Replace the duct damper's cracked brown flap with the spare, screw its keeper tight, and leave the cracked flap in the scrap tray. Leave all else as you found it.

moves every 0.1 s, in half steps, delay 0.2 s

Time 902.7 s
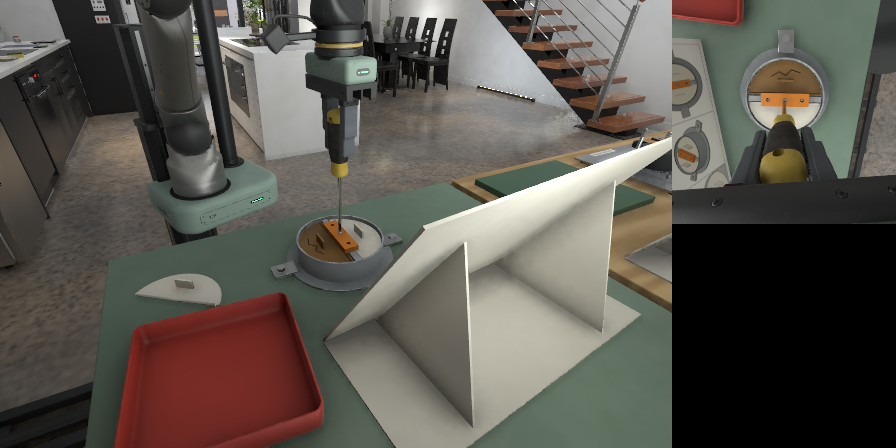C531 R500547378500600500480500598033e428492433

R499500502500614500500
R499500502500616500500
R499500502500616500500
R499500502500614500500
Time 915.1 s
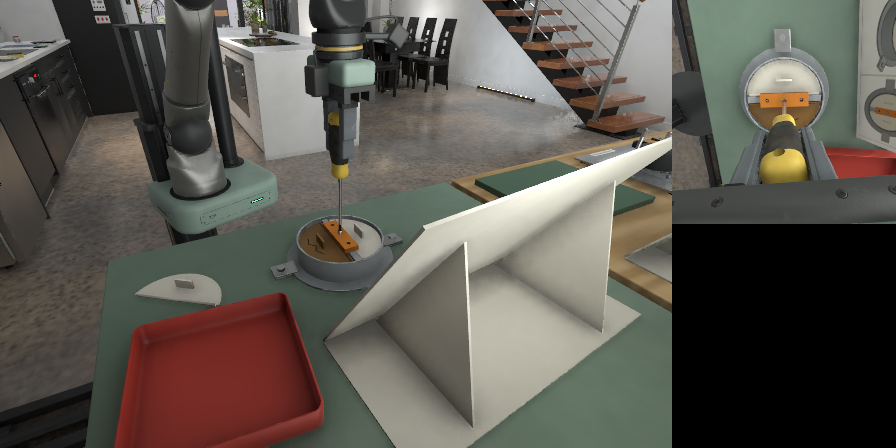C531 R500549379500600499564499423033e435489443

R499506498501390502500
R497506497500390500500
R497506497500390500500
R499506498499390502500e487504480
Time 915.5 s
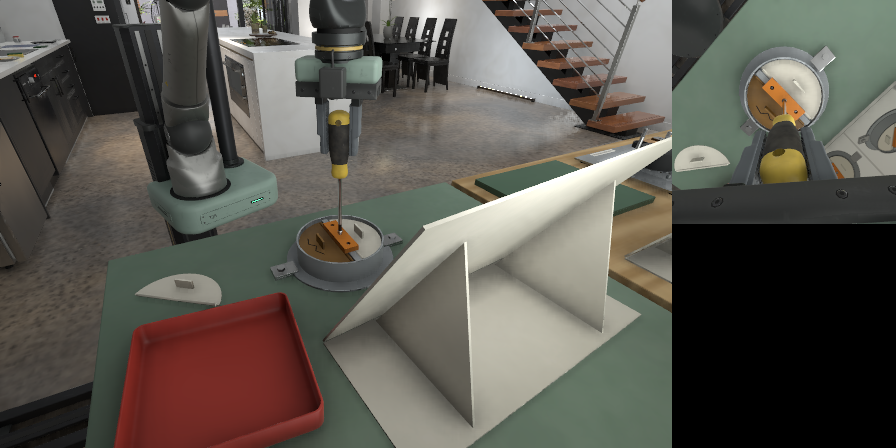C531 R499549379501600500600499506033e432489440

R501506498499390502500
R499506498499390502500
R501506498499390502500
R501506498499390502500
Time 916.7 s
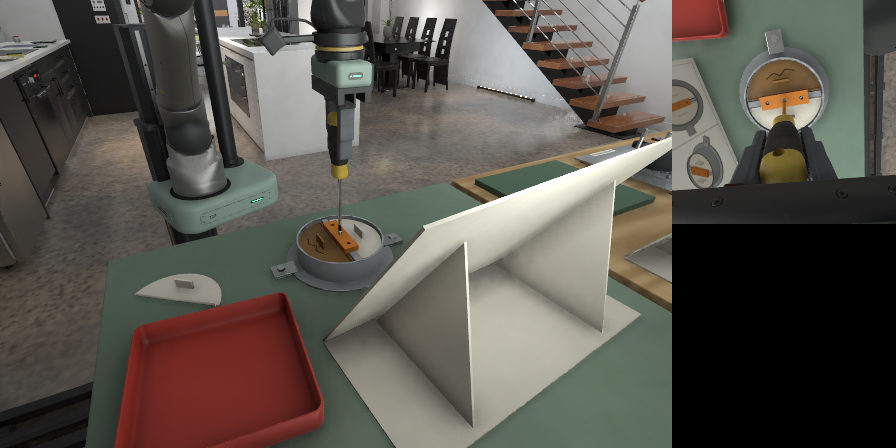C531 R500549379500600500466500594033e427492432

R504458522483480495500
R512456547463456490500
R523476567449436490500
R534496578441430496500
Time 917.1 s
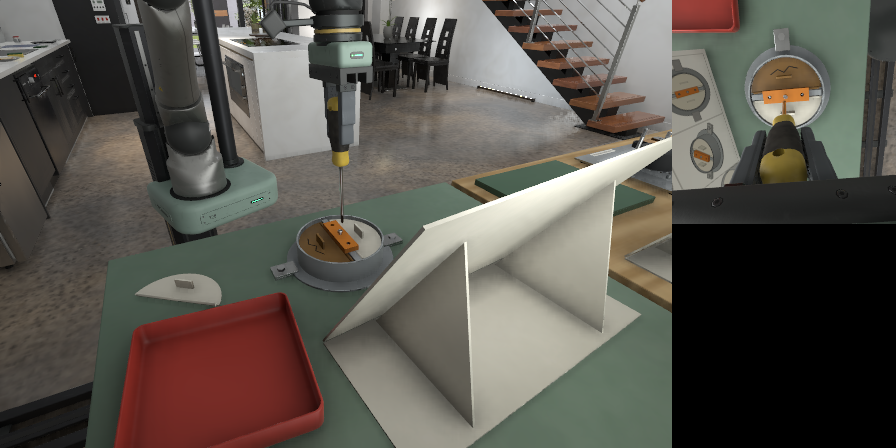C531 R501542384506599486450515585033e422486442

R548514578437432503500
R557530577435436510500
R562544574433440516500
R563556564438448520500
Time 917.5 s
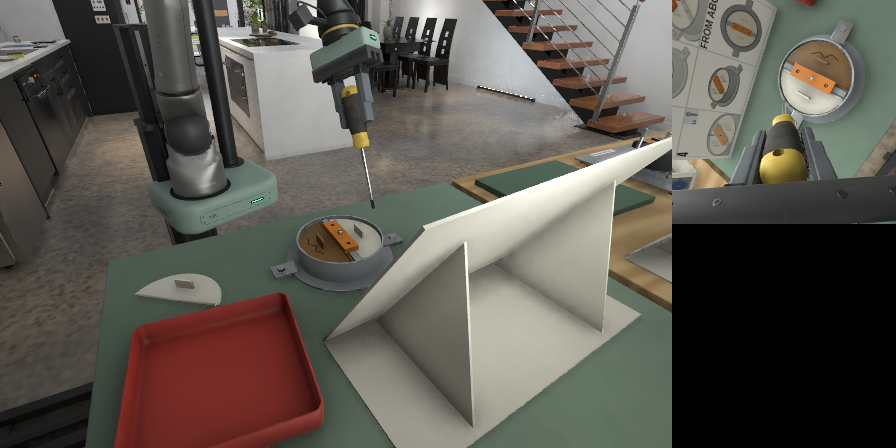C531 R511545401522583448417543534033e416477465

R559562556442456521500
R557574549440462522500
R555582547437466526500
R551586540439472524500e621558439
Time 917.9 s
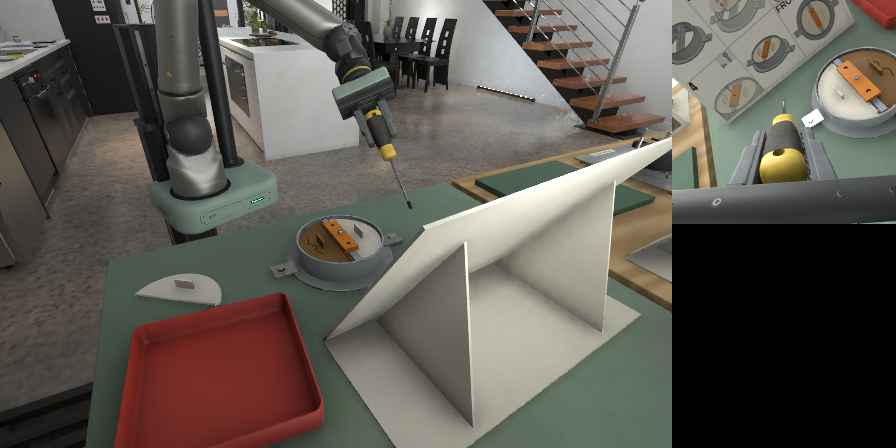C531 R524559414533556424407532483033e427480462

R543586533444478521500e626572451
R529578523454486514500e613574470
R520566518466494503500
R512556510474498497500
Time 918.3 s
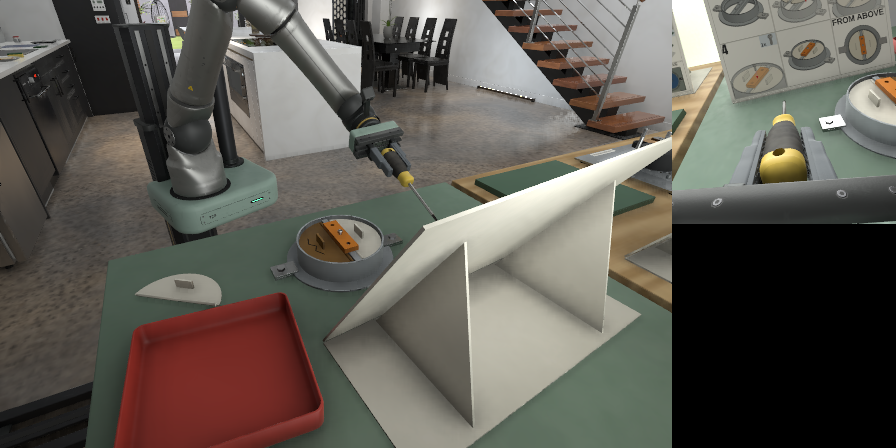C531 R533578421540527412409504460033e453495451

R507554506478500496500
R503548503483500495500
R503544503485500494517
R501528502489500495500
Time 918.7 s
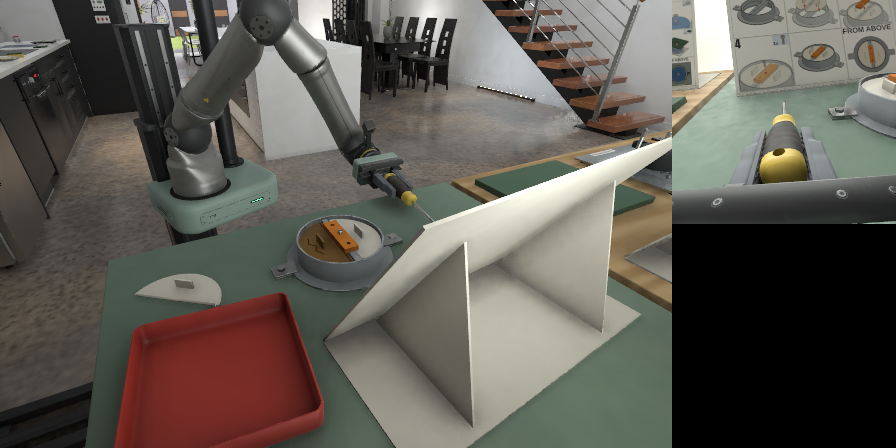C531 R535590423541511410409500458033e469508450

hold
hold
R500502500
R500502500
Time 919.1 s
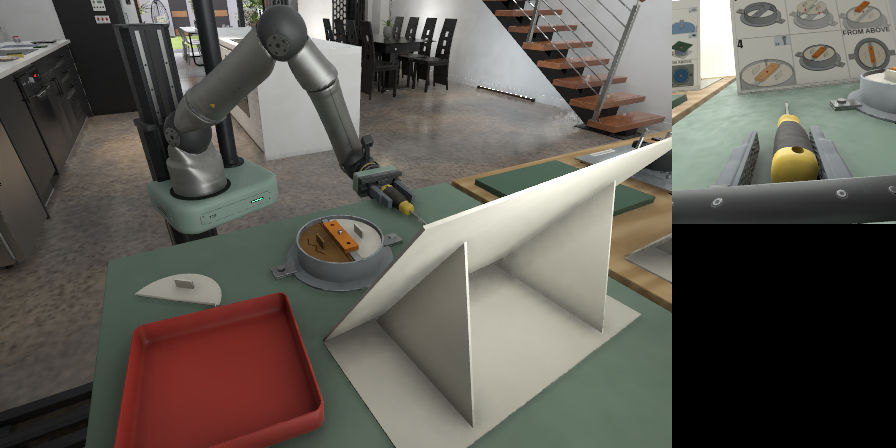C531 R535593423542505409409500458050e473513451

hold
hold
R500476500
R501448498e468464501
R495426495502500501500
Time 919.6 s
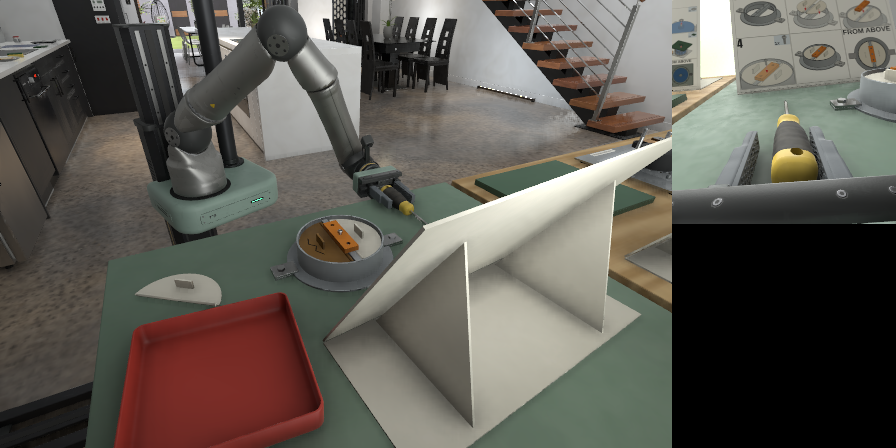C531 R535592423542505409409500458050e472511451

R488420484506500502497
R470436466511500505500
R451464440518500509497
R437484424526500512500
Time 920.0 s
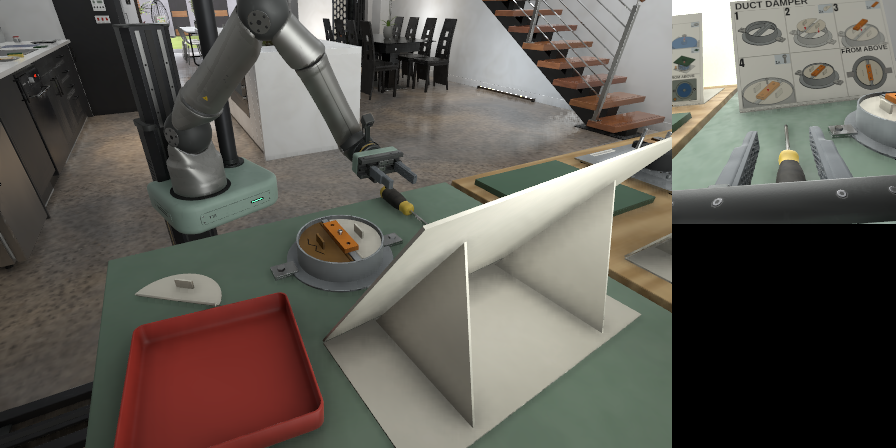C531 R533577421542509410409500458047e458497452

R430492418530500513497
R429494415530500513500
R427494415529502515500
R427494415529500515500
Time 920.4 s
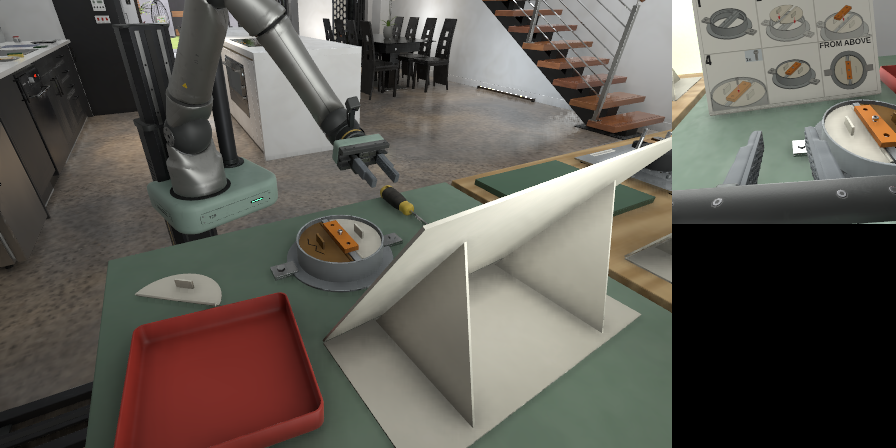C531 R519574404540530413409500458041e436485453

R429492420530500513500
R440494433524500509500
R457496452519500507500
R478498475
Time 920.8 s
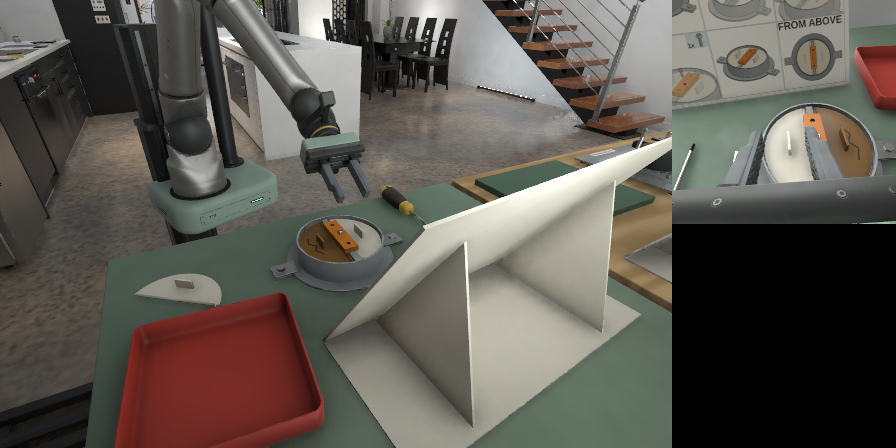C531 R502572384535553423409500459041e422480459

R494498492
hold
hold
R503516497
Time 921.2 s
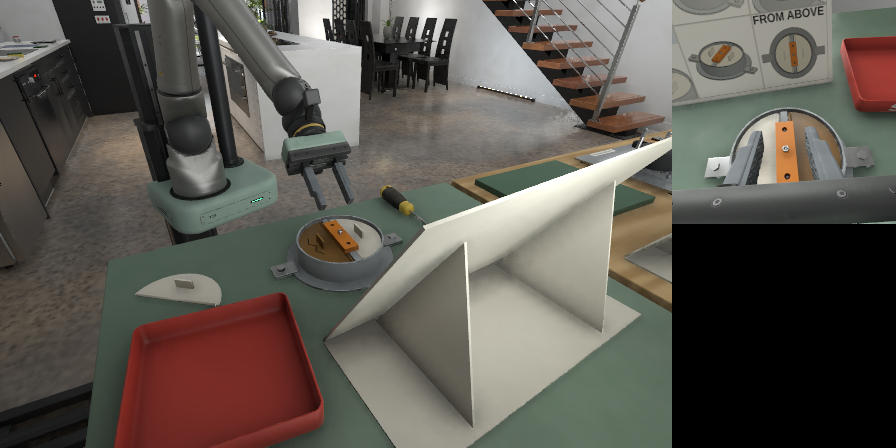C531 R499572380534557425409500459041e420479459

R507530491
R508542486e515516454
R506548485
R506544487502500501500
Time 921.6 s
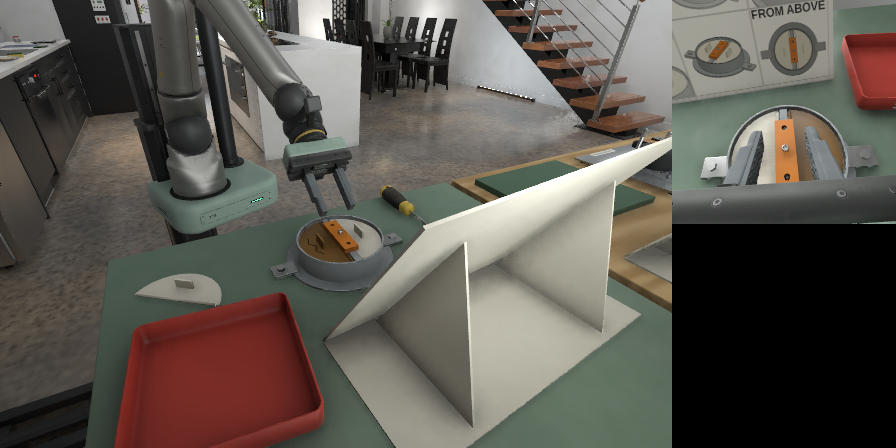C531 R500576379534557425409500459041e423481453

R505532495
R501516498
hold
hold
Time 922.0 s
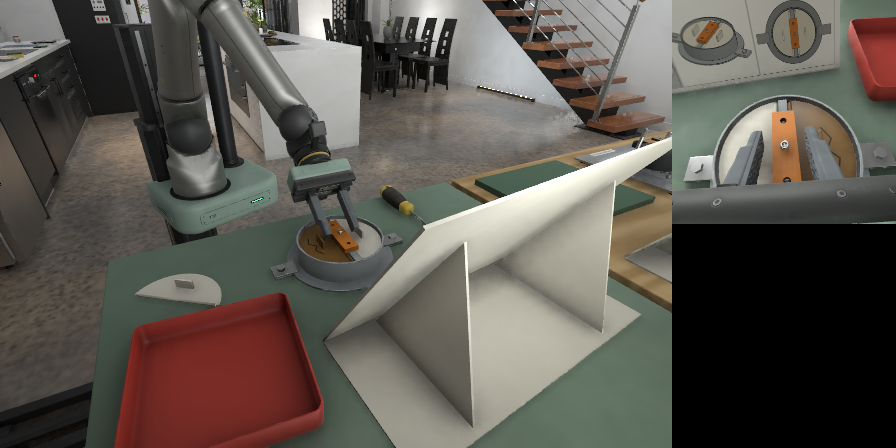C531 R501585377534558426409500459041e425484447

hold
R500500500500500500460
hold
hold
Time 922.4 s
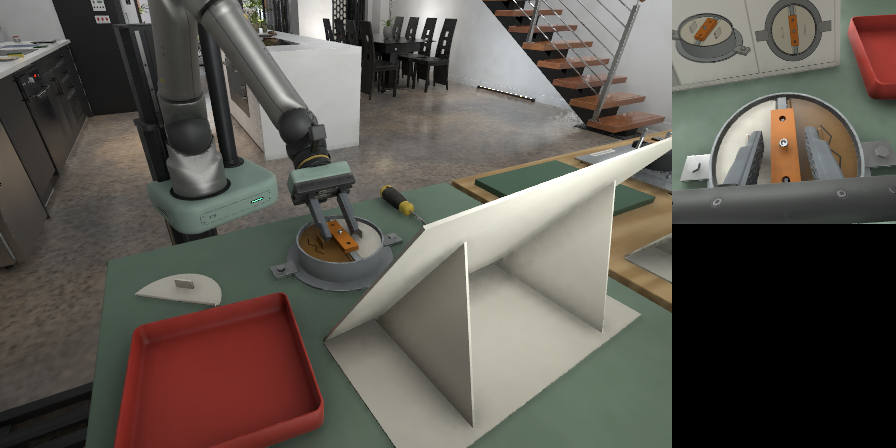C531 R501585377534558426409500459030e425484447

hold
R500496500
R502478501
R504462509
R518468540
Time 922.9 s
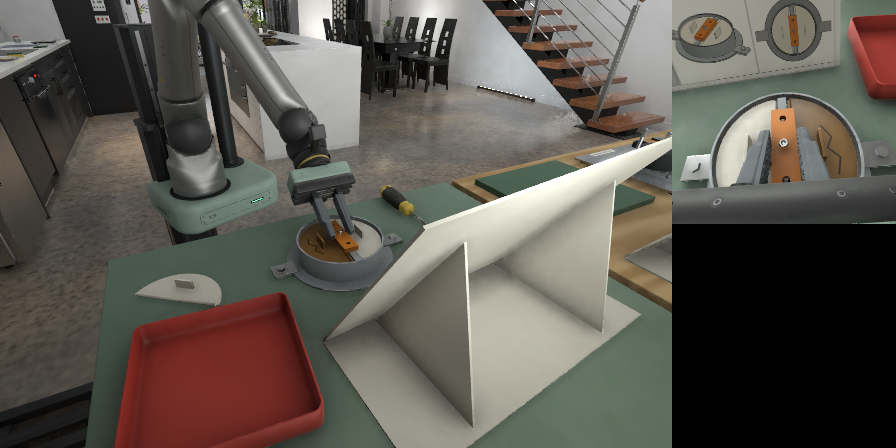C531 R501584377534558426409500459025e425484448

R533482574
R542492593
R541498597
R542502593
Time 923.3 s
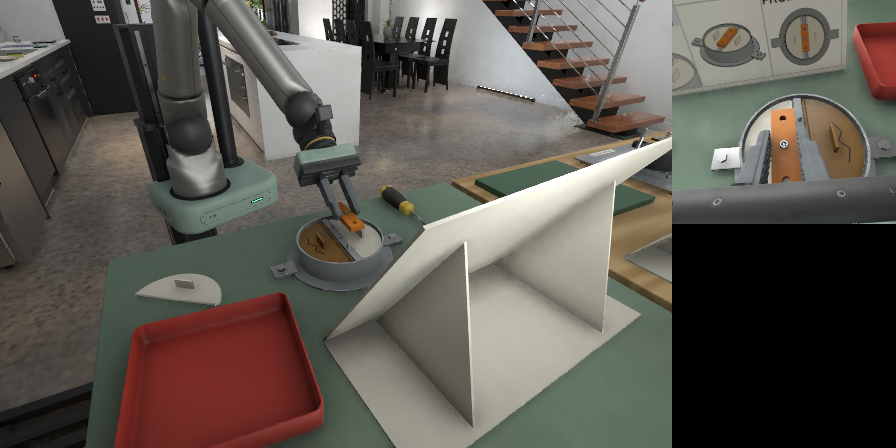C531 R507578391534558426409500459025e425481456

R540506586
R528526562
R517548536
R508562515
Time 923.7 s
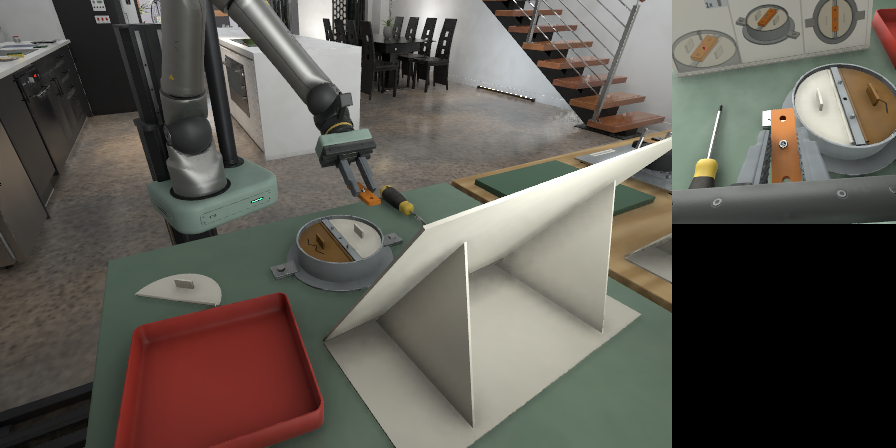C531 R515579408534558426409500459025e432482457

R501562504e538528461
R499548502e528524466
R500530500500500500515
R500514500
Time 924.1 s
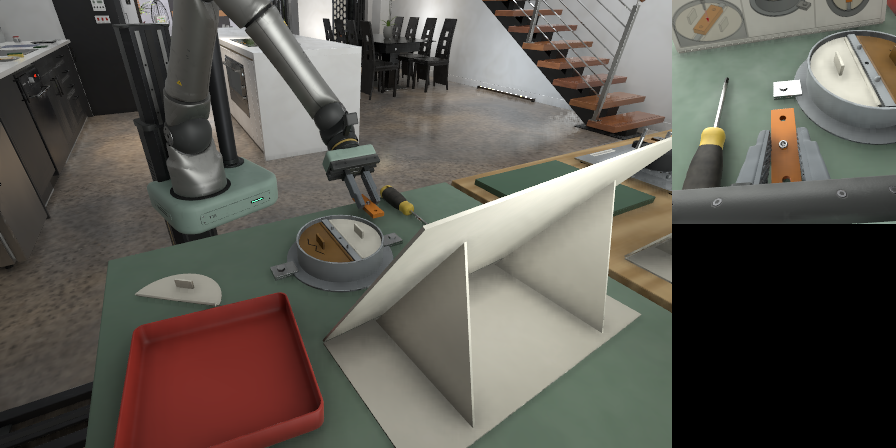C531 R516592411534558426409500459025e440488450

hold
hold
hold
hold
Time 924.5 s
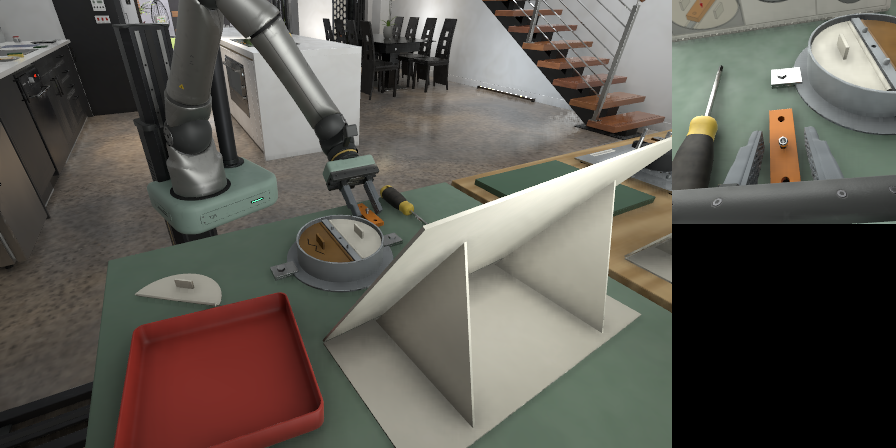C531 R516595412534558426409500459040e441489449

R500476500
R500448500
R497426497
R491420487502500501494
R473436463506500502500
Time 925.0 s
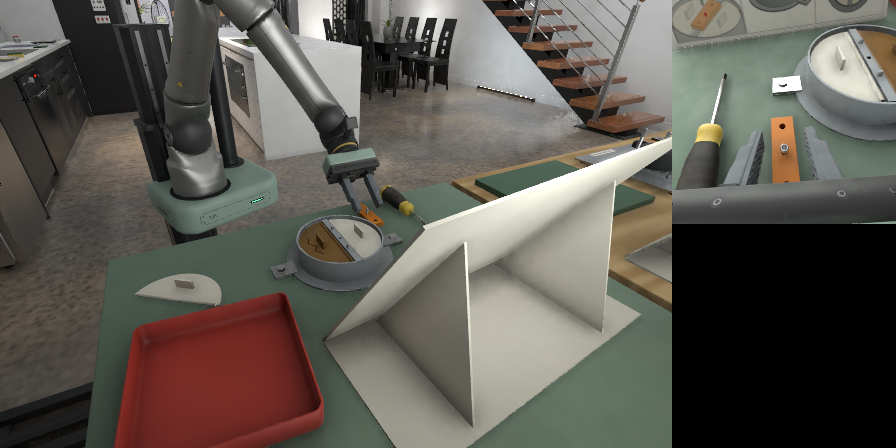C531 R516585411534558425409500459040e435484455

R455462437507500504487
R444480420509500505500
R437488413511498505497
R432490410513500506500
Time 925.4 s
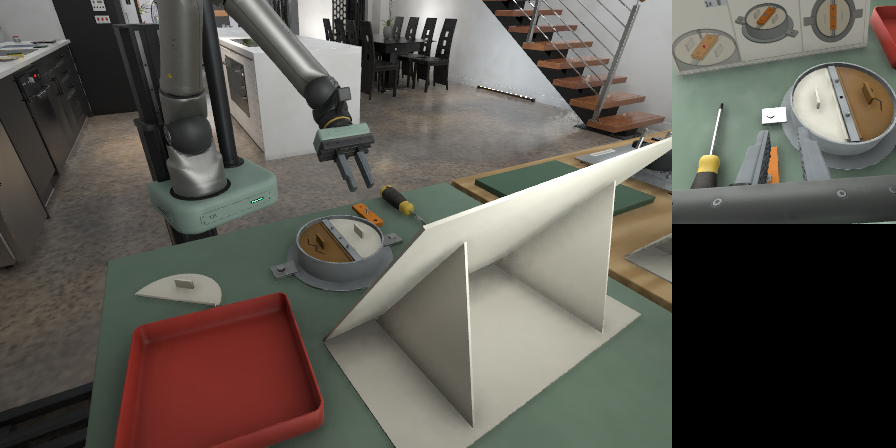C531 R509575401532562428409500459027e423479461

R435490413511500505500
R448492427509500505500
R462494445508500502500
R479498473
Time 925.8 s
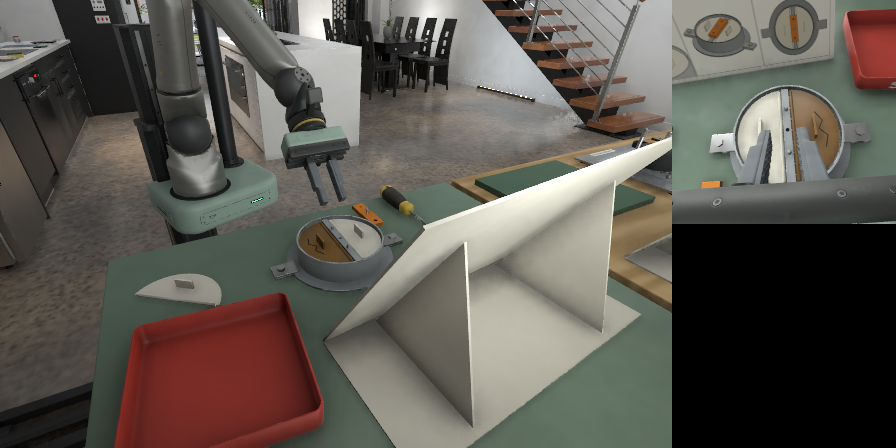C531 R494573382530569434409500458024e417478461

R494498492
hold
hold
R501516496
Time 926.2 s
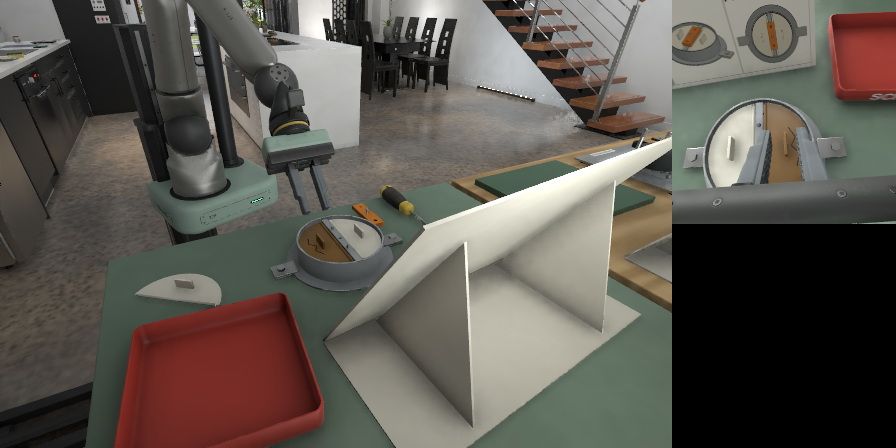C531 R491572376530571436409501458024e416478460

R504532493
R505544489
R505548489
R505544491
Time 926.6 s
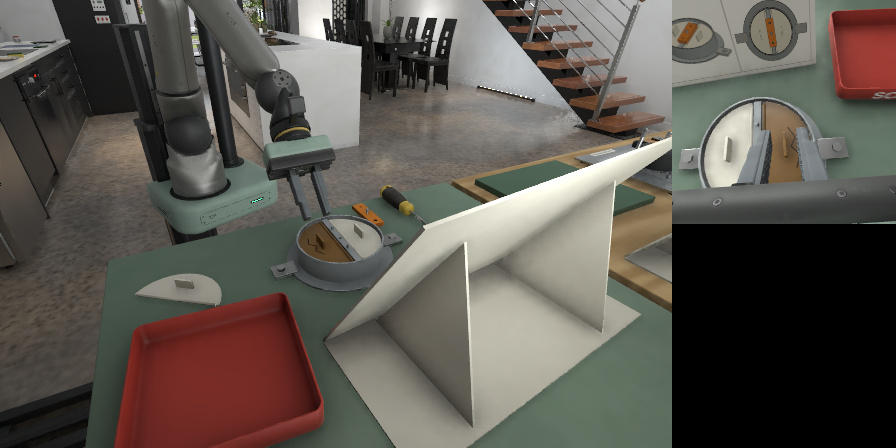C531 R491577375530571436409500458024e418480456

R504534493
R501518498
hold
R500500500
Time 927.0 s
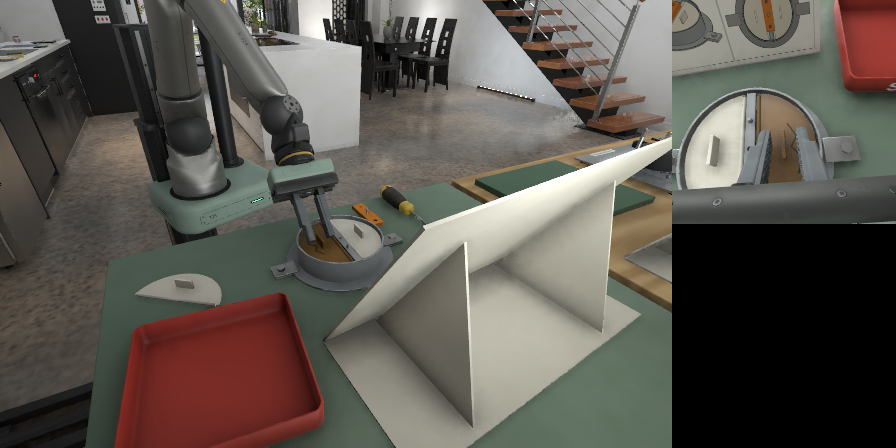C531 R492586373530571436409500458024e421482450

hold
hold
hold
R500500500499500502476
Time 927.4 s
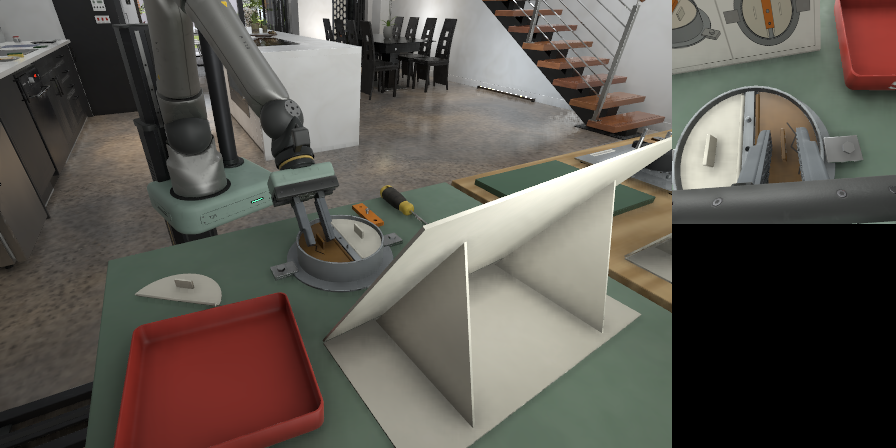C531 R492586373530571436409500458024e421482450

hold
R500500500500500500500
hold
R498488499
